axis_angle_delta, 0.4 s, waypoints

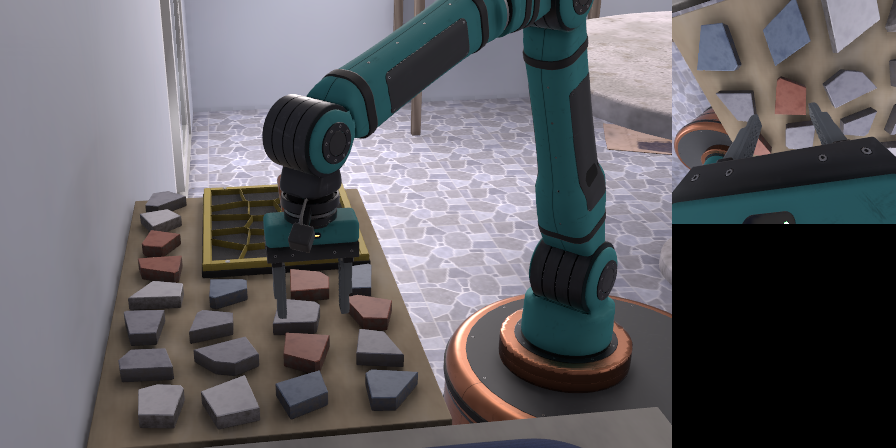R 561 544 879, -1 0 -100, 99 12 -1, 67. Camera 548 1505 1423, -2 -91 -41, -100 2 -1

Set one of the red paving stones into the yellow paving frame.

position: 1.1 1.0 -3.1; rotation: 0.00 -0.03 -1.00 8.4
